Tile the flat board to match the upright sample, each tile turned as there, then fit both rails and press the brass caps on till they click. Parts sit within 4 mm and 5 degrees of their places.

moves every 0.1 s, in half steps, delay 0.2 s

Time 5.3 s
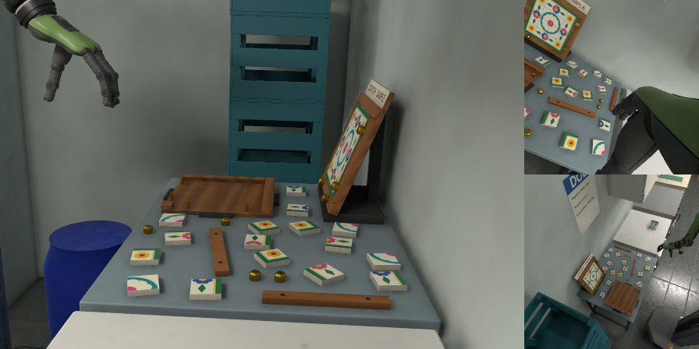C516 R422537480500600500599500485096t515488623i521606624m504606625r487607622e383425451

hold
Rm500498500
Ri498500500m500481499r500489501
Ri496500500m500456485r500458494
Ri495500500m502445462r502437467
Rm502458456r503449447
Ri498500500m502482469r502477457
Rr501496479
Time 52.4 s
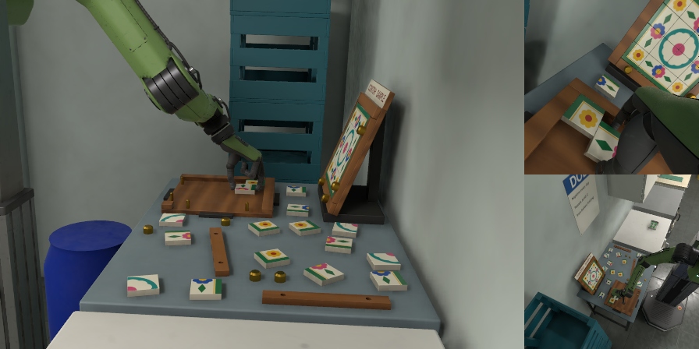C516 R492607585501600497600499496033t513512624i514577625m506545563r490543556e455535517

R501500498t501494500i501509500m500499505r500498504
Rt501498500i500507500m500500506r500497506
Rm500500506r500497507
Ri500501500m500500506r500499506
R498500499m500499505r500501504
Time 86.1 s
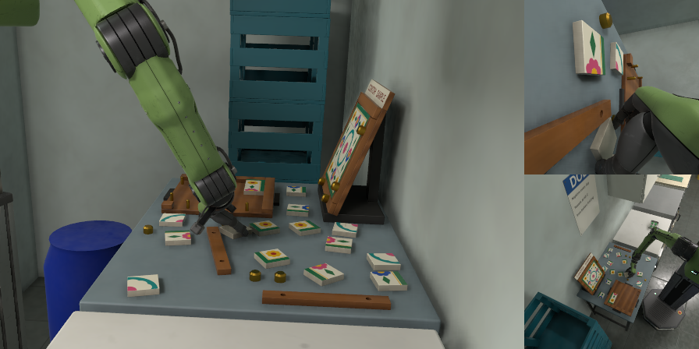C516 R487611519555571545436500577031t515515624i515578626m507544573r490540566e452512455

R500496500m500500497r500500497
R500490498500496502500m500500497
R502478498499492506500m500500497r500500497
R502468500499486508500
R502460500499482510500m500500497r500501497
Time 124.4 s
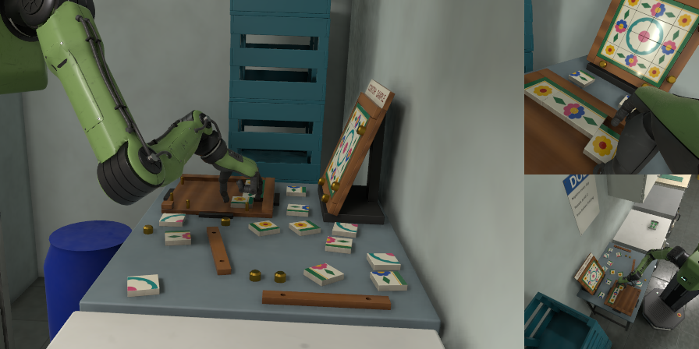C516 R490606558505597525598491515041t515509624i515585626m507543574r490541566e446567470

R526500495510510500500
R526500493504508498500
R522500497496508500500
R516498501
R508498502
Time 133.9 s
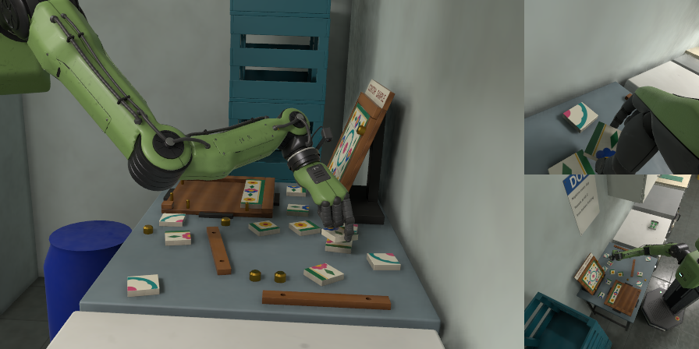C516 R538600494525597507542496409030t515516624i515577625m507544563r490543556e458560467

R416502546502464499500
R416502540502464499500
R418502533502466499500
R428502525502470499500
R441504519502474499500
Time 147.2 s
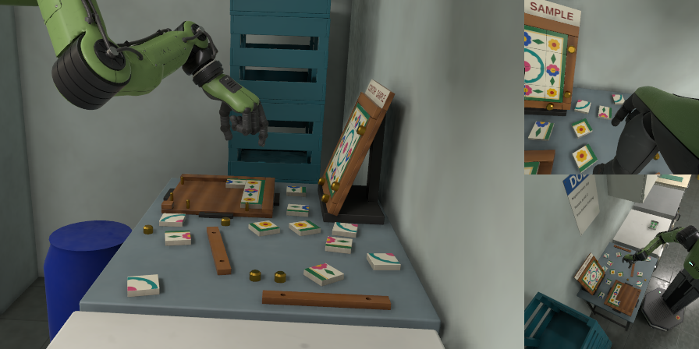C516 R491562520510596525588503453041t515508624i515585625m507543574r490540566e436524452

R458552420492530510500
R458552420492530508500
R455550418492530508500
R453550419492530508500
R451548419491530506500
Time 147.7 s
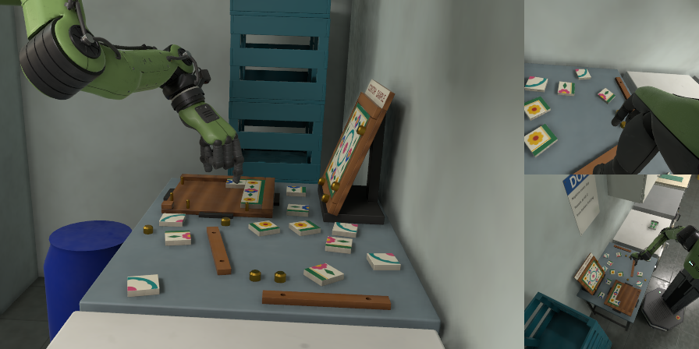C516 R481576499507598517573506432041t515508624i515585625m507543574r490540566e430518442

R451548419493530506500
R449546420493530504500
R447546420491528504500
R447544420491528504500
R446542423491528504500
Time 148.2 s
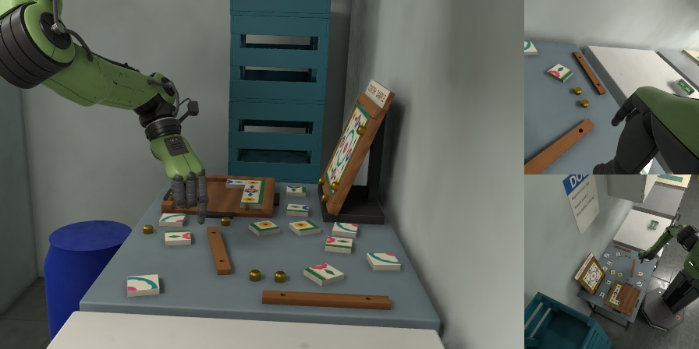C516 R468588478506599509552504415041t515508624i515585625m507543574r490540566e422514434

R447542425492528502500
R450536430492526502500
R457530443492522502500
R473518467
R491506488498504500500
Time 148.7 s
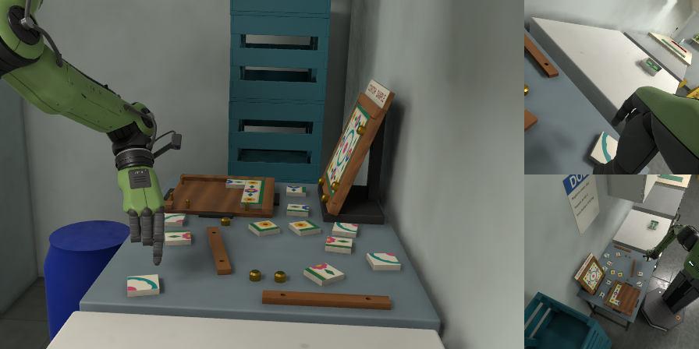C516 R455598458505600500530499405041t515508624i515585625m507543574r490540566e413512430

hold
hold
hold
hold
R497526497501502504500
R497552495503504505500
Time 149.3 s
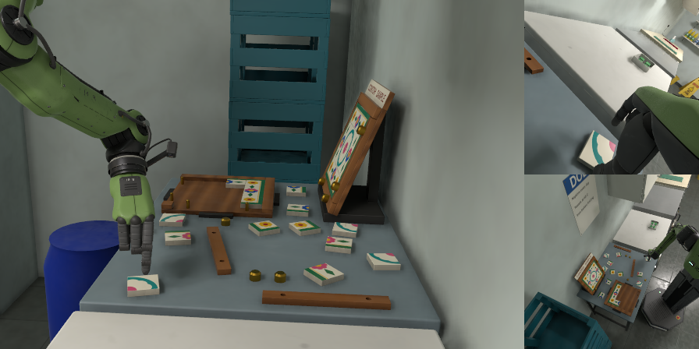C516 R453600455504600499527497404041t515508624i515585625m507543574r490540566e411511430

R497556495503504505500
R500540498501502504500
R500520500
R500506500500500500500
hold
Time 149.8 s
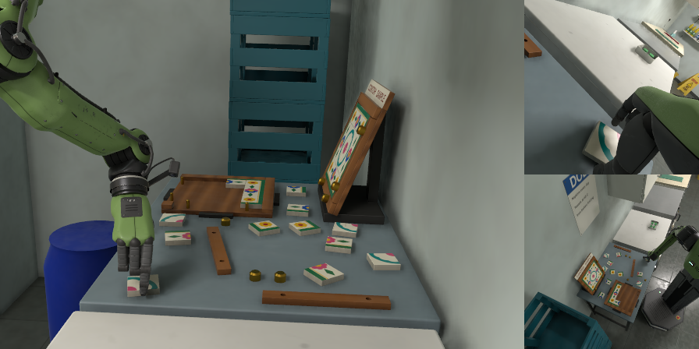C516 R453609455501600500525500403041t515508624i515585625m507543574r490540566e409517434

R498500500500500500500
Rt500505500i500496500
hold
Rt500505500i500495500
Rt500504500i500495500
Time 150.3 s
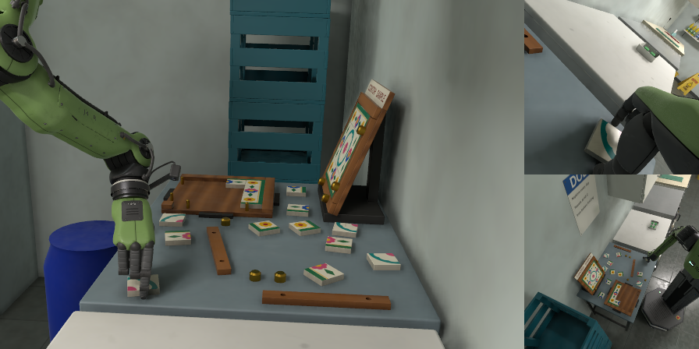C516 R453610455500600500524500403038t515510624i515583626m507543574r490540566e409517435

Rt500504500i500495500
Ri500495500
hold
Rt501511499i502489498m500500497r500500498
Rt501519497i502481496r500500497
Rt501522496i502479495m500500497
R500498500t502524496i502479496m500500497r500500497
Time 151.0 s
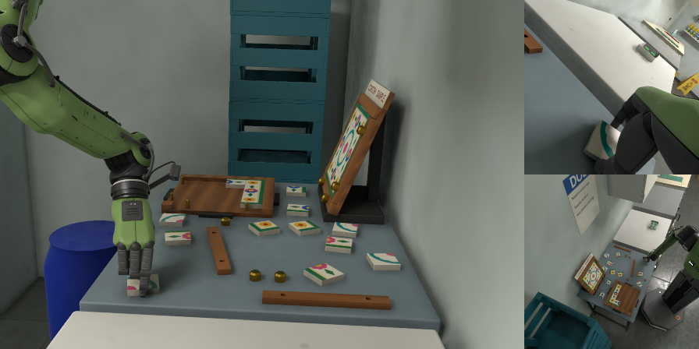C516 R453610455500600500524500403031t515514624i515578626m507543574r490540566e409517435

R500494500m500500497r500500497
R500488500500500498500i503479496m500500497
R500480500i502478495m500500497r500500497
R500470500499498496500
R500462500497498497500t501522495m500500497r500501497
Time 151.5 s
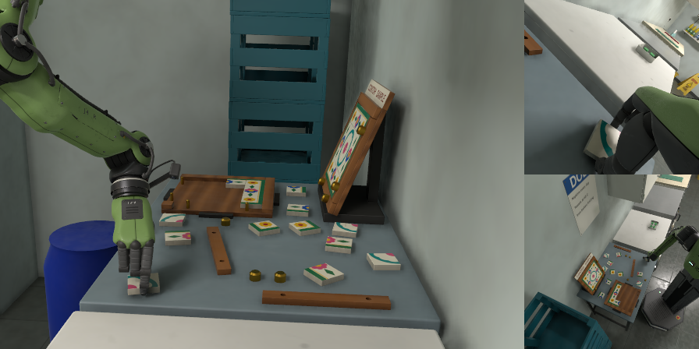C516 R453609455501600500524500403029t515516624i515577625m507543569r490540561e409517434

R501462504497498497500
R510474524499502496500m500500497r500501498
R524486548501508496500
R542494572501514496500
R554496586499518496500t501522496m500501499r500501499
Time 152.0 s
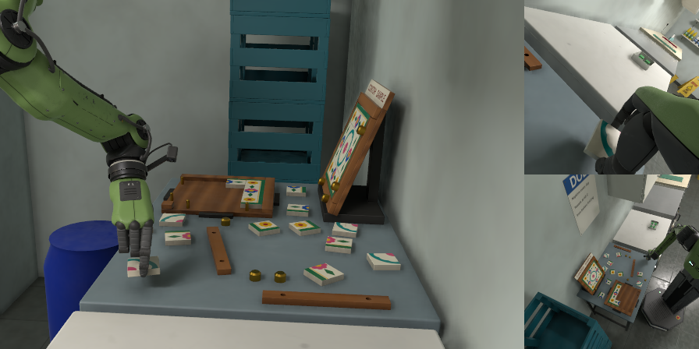C516 R453601456504600499525498403029t515516624i514577625m507544565r490541557e410513431

R562496594499522496500
R566496593500524498500
R570494592500526498500
R571492590502526500500
R575494589502524500500
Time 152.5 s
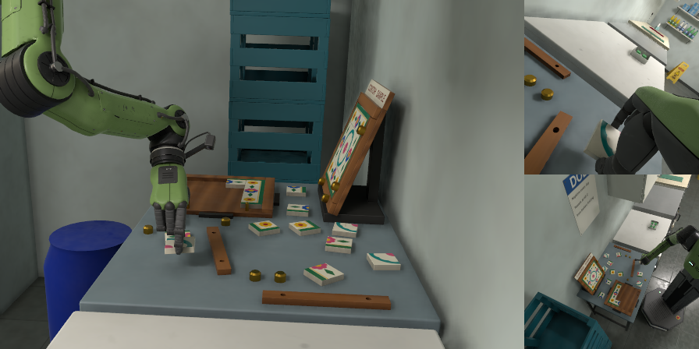C516 R467600477507600498509497400030t515516624i514577625m507544563r490543556e418528450

R578498584504524499500
R578500584504526499500
R574502585504528501500
R568502592505530503500
R559500597503534505500
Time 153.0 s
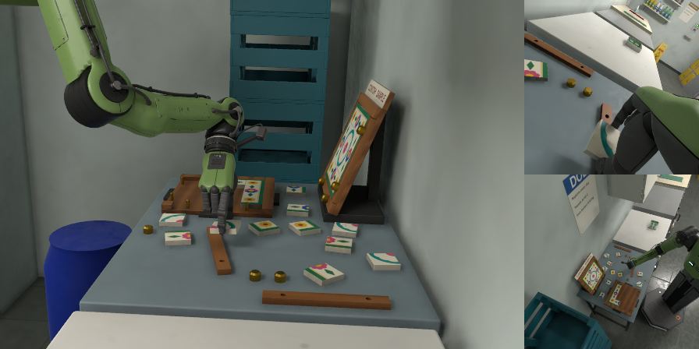C516 R486600499506600498486499401030t515516624i514577625m507545563r490543556e434536477

R543498592502532508500
R528498580501528506500
R513498546501516504500
R504498517
hold
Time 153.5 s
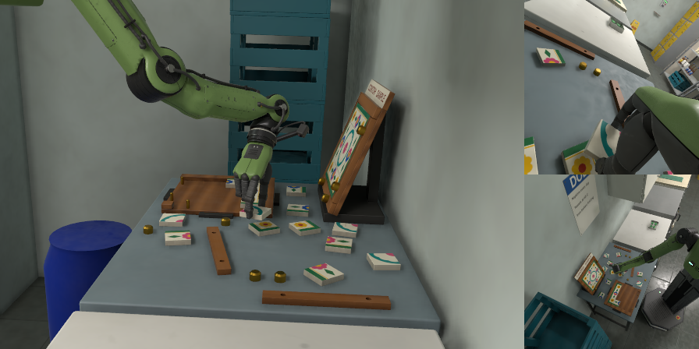C516 R500600522501600500460500409030t515516624i514577625m507545563r490543556e451528508

hold
Rt500522496i504478496r500501500
hold
B500500503
B500500515
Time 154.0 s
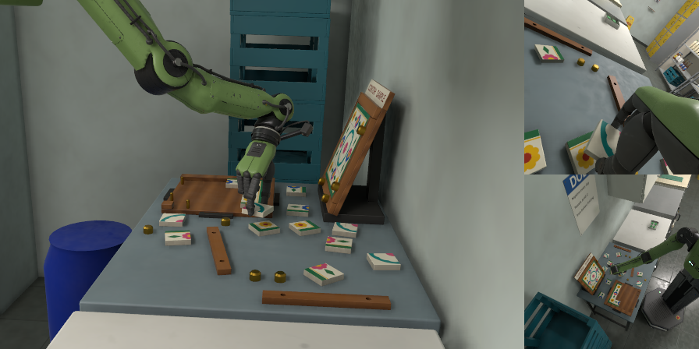C516 R500600524500600500457500410030t515516624i514577625m507545563r490543556e453527511

B500500532
R499500502 B500500549
B500500561
R497498505t503522496i501478495 B500500570
R498498502 B500500574
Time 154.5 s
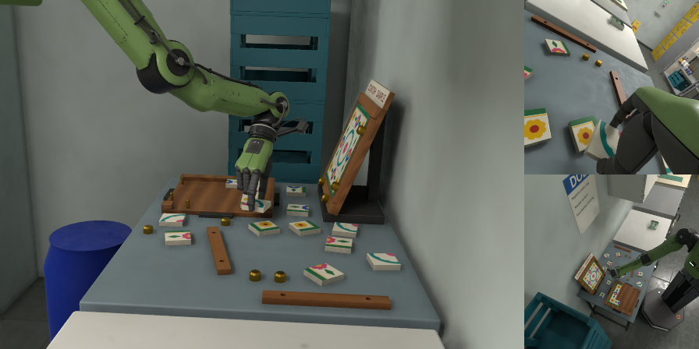C516 R499600534500600500464500407030t513516624i516577626m507545563r490544556e452527518

B500500573
B500500567
B500500557
B500500543
B500500527
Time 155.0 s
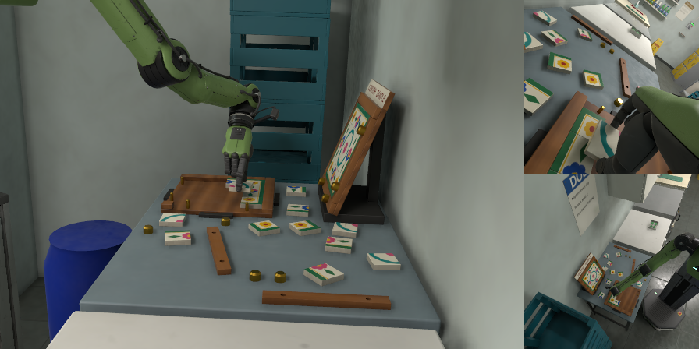C516 R488600568500600500489500401030t514516624i515577625m507545563r490544556e447527541

R500500498
R503500496
R502500498500502500500t503523495
hold
hold
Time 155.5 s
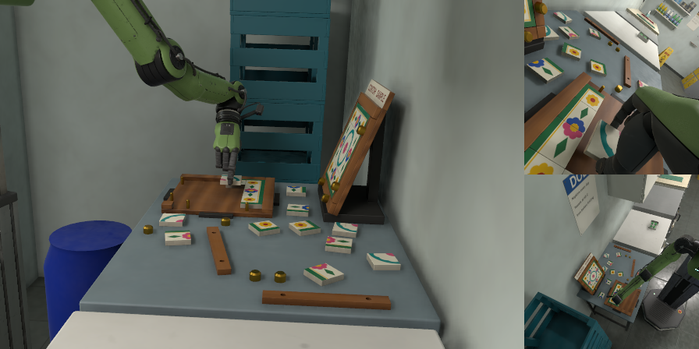C516 R482600579500600500497500400030t514516624i515577625m507545563r490544556e444527548

hold
hold
R501520496
R501538494501500504500
R501538494501498504500
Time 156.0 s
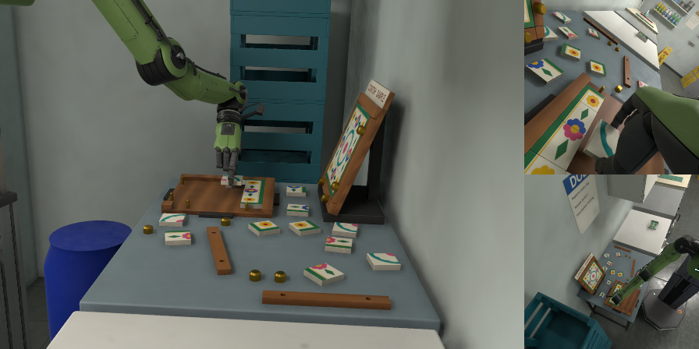C516 R483600579500600500496500400030t515516624i515577625m507545563r490544556e444526548

R502526500
R506514499502500502500
R510504500
hold
R504498501
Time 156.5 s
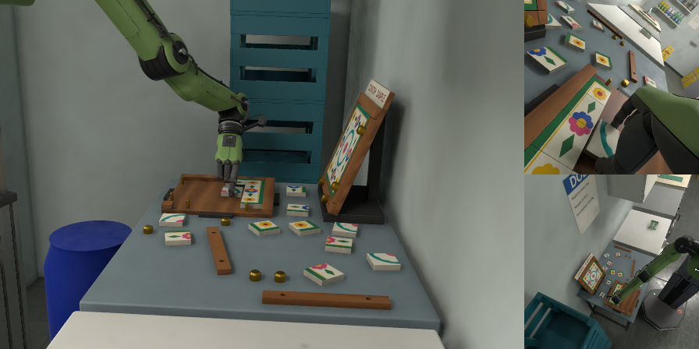C516 R483607578498600501497501400030t515516624i515577625m507545563r490544556e445523553

hold
hold
Rt502517497i502483497
R502500500t501506499i501494499
Rt500499500i500501500
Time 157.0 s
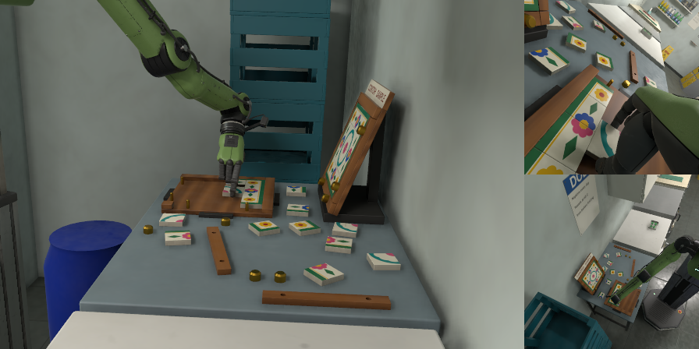C516 R484607578497600501497501400030t515516624i515577625m507545563r490544556e446522554

Rt500498500i500502500
Rt500497500i500503500
Rt500496500i500504500
Rt500494500i500506500m500499505r500498504
Rm500498507r500497506
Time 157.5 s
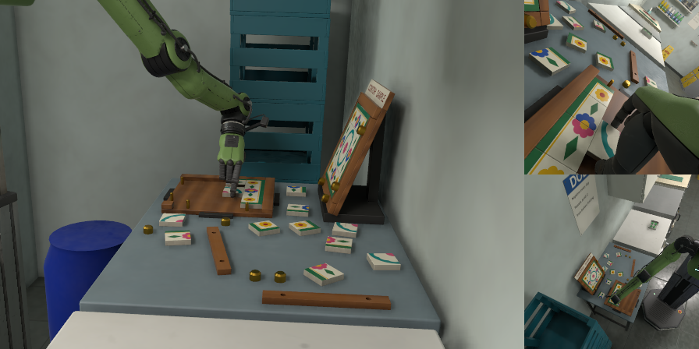C516 R484607578497600501497501400034t515513624i514580625m507545563r490544556e446522554

Rt501498500m500498507r500497507
Ri501500500m500500506r500499505
R498500500500500498500m500501504r500500504
R494496501506498491500m500501503
R488490500509496485500
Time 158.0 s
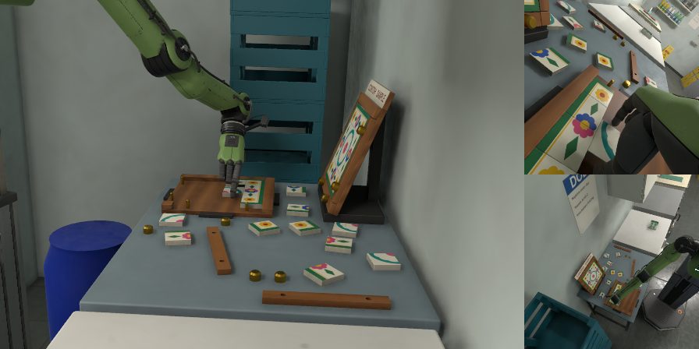C516 R484607578497600501497501400041t515508624i515586625m507542571r490540563e446522554

R484488497511496484500r500500501
R486490500512498488500
R490496510
R497500520504500501500
R501500529501500504500
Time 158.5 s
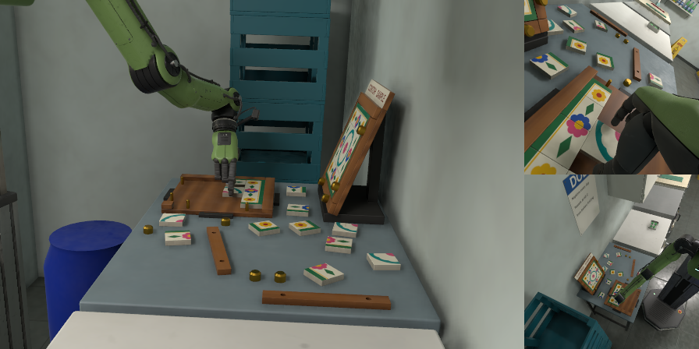C516 R482605578507599509500509400041t515508624i515585625m507543574r490540566e442531542

R501500529499500506500
R501500527499502506500
R501500520499502504500
R502500514501500504500
R500500510i499500500
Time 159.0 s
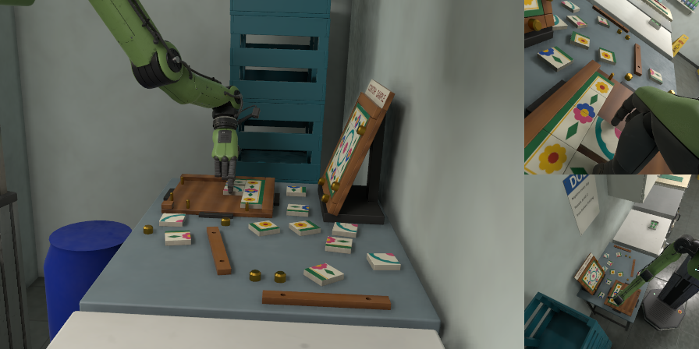C516 R482605584505599510499510401041t515508624i515585625m507543574r490540566e442527548

hold
R500498500
R499496492500500498500i500498500
R498490486499500496500
R498484486499500494500
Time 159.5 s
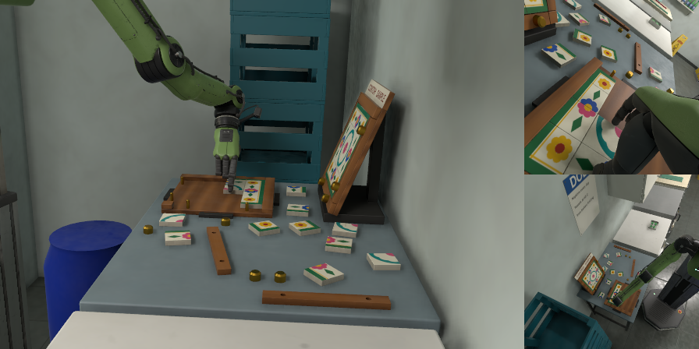C516 R482605586503599510499510401042t515508624i515587625m507543574r490540566e443526552

R500480490
R498480498
R498484502
R499490504
R500496500500500500500
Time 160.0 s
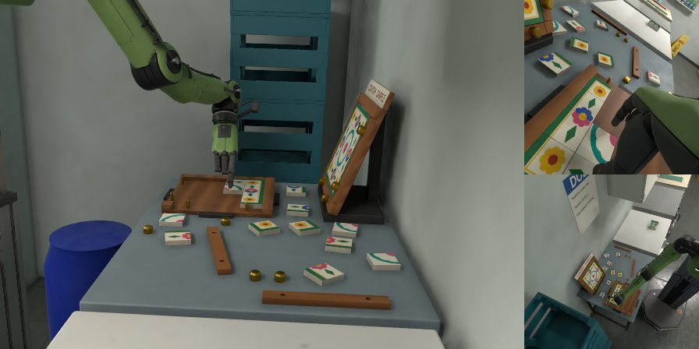C516 R482601584506599510499510401041t515508624i515585625m507543574r490540566e442529546

hold
hold
R522500479503492496500
R544500457503482492500
R562500434504472489500
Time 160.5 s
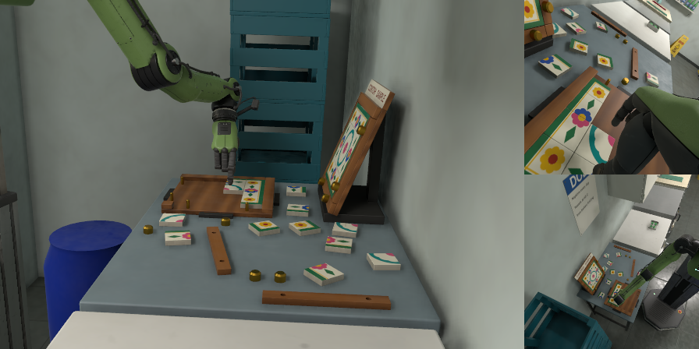C516 R482600584506599510499510401041t515508624i515585625m507543574r490540566e442529545

R568500425505466485500
R569500421503464482500
R566498424503464482500
R561498427501466482500
R559498427501466482500
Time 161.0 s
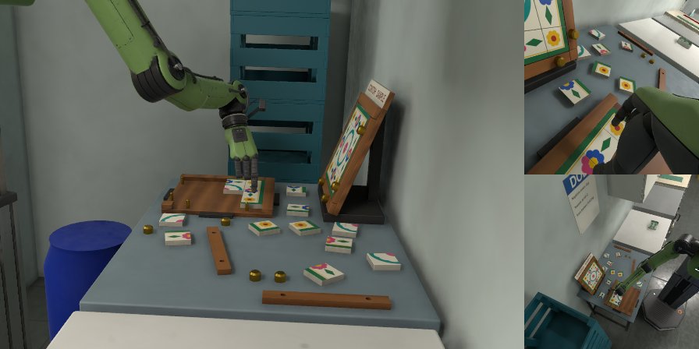C516 R497600569514598516524512404041t515508624i515585625m507543574r490540566e447532525

R559496429501464482500
R557494429501464482500
R557492429501464482500
R557492429501464484500
R557490431498464486500
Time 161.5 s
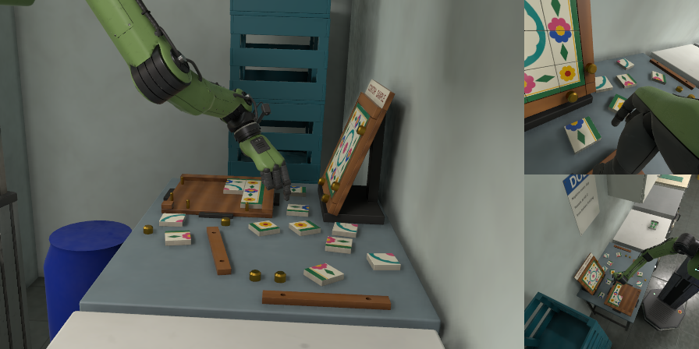C516 R513599551523595522554506416041t515508624i515585625m507543574r490540566e453528501

R559488431498462487500
R561484429500462488500
R564480426500462490500
R566476426499462494500
R570470427499460496500
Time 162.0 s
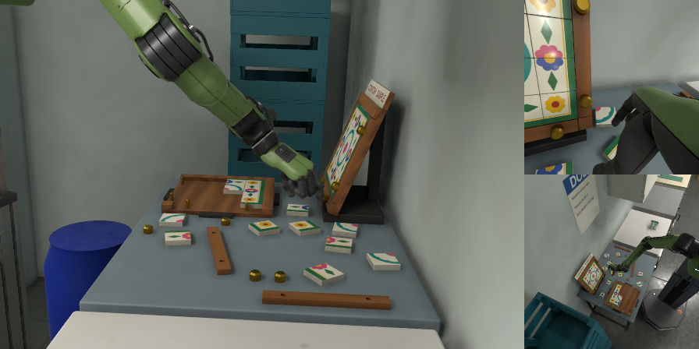C516 R528596533526592530579498439041t515508624i515585625m507543574r490540566e461514482

R570464427498460500500
R570458427497460504500
R568450427497462506500
R566442426495462507500
R559434427494464509500
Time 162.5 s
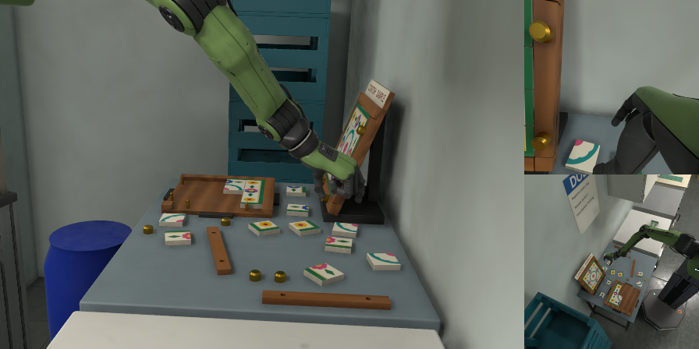C516 R545589515516592536595496469041t515508624i515585625m507543574r490540566e472494474

R551428430494466509500
R542420432494468509500
R531416436494468509500
R522420443495472507500
R512430455497478506500
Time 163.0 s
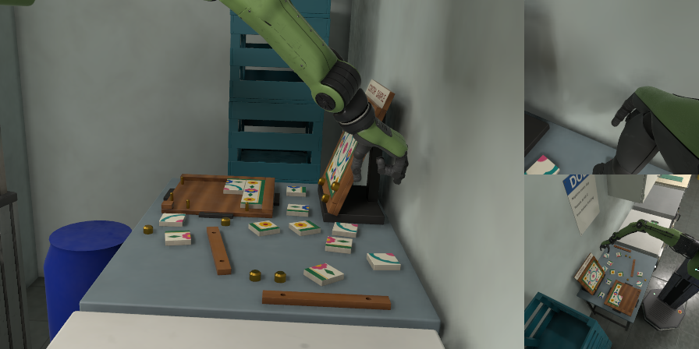C516 R559572496498594534600502500041t515508624i515585625m507543574r490540566e479481477

R504458474
R499484492500496502500
hold
hold
R500500500
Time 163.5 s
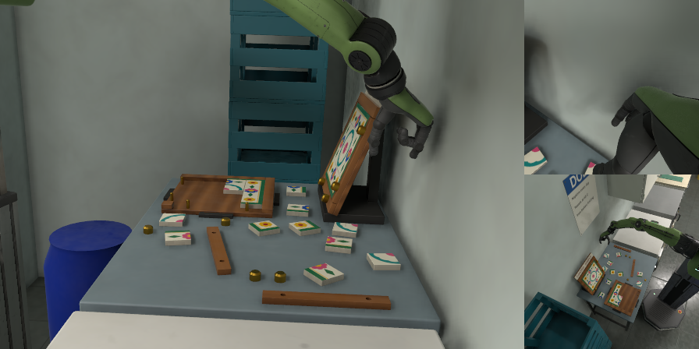C516 R561558486488595530599507516041t515508624i515585625m507543574r490540566e480478479

R500506500e500506500
R500516500e500518500
R500530500e500532500
R500542500e500542500
R500552500e498548498
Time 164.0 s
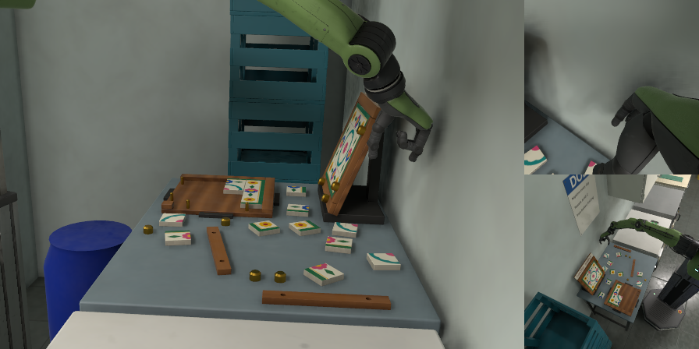C516 R561560486488595530599507516041t515508624i515585625m507543574r490540566e480479479

R500558500e498552498
R502556500e498550498
R502552500e498548500
R502548500e500548500
R502550500e500548500
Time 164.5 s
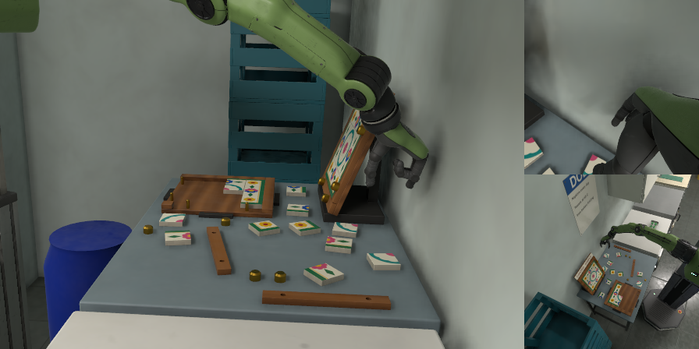C516 R561574486489595530599506515041t515508624i515585625m507543574r490540566e480491478

R502548500e500548500
R502550500e500548500
R502548498e500548500
R502548498e500548500
R502550498e500548500
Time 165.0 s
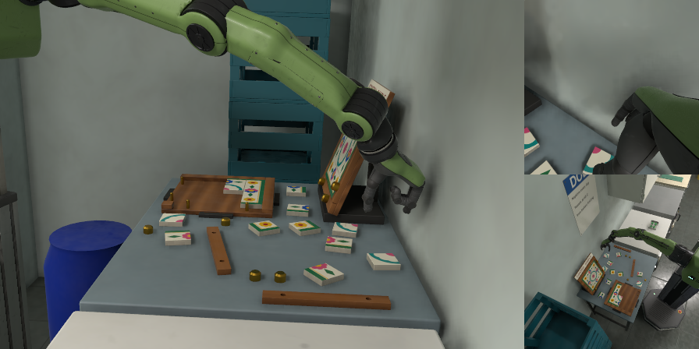C516 R561586487489595530599506515041t515508624i515585625m507543574r490540566e480504478

R502550500e500548500
R502546500e500546500
R502536500e504542503
R502522500e502528502
R500508500
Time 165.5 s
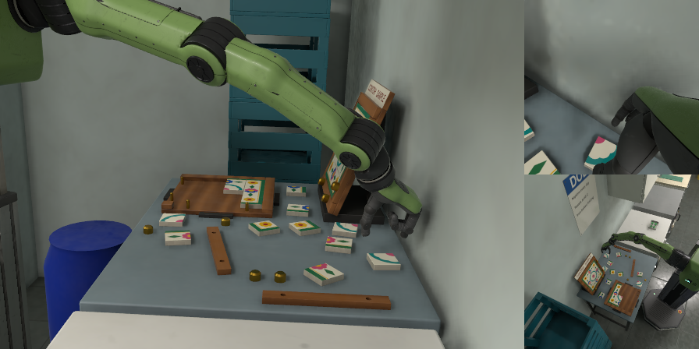C516 R561598486489595530599506515041t515508624i515585625m507543574r490540566e480516478

hold
hold
hold
R500502500
R500504500
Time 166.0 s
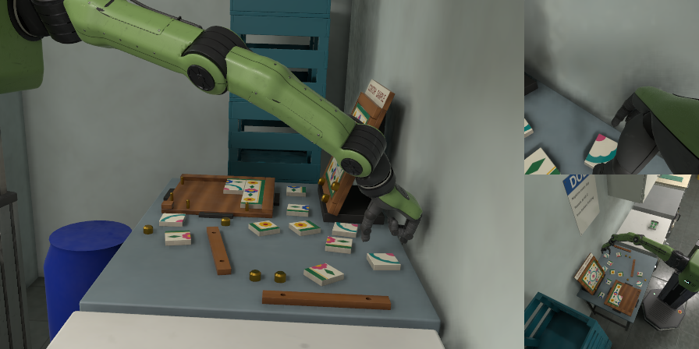C516 R561600486488595530599507516041t515508624i515585625m507543574r490540566e481520479

R498518498496506497500
R497534495493510495500
R496542497491512492500
R496540499493510491500
R498532500495508491500
